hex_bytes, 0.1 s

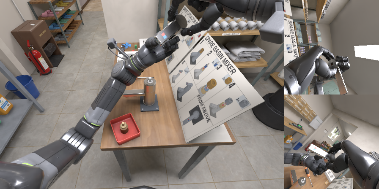R 88 124 347, -43 75 51, -60 -66 46, 29, tips 15 22 124, 25 66 125, 7 67 125, -10 42 57, -22 41 52. L 82 138 357, 43 -73 -53, -68 12 -72, 30, tips 14 -22 124, 24 -67 125, 6 -67 126, -10 -43 56, -22 -42 50. Base. Head 13 46. Camera 547, -1 74 67, 100 1 0

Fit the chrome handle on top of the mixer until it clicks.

800800800800800800D97800800800800800800800800800800800800800800800800800800800800800AB27FE80E8017F87F28027F97EF802800800800800800800800800800800800
